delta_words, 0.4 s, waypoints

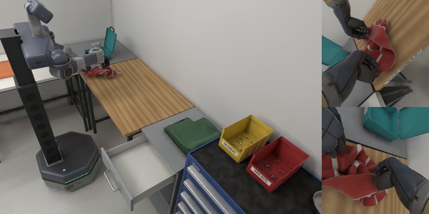R -433 1006 1735, 22 95 -23, -1 24 97, 4, tips 17 44 118, 20 60 123, 4 66 123, -13 67 122, -28 69 110. L -599 1041 1713, 0 100 8, -93 3 -36, 3, tips 16 -43 119, 21 -60 123, 4 -63 123, -12 -64 122, -27 -66 110. Base. Camera 1857, 5 63 77, 100 -8 0

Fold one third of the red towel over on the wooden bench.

R left 1 up 1 tipnear 1 close 4t500505499i500494499m500494500r500492500l500493500 L left 2 close 3t501486495i500510497m500506499r500506500l500505500 B500500500
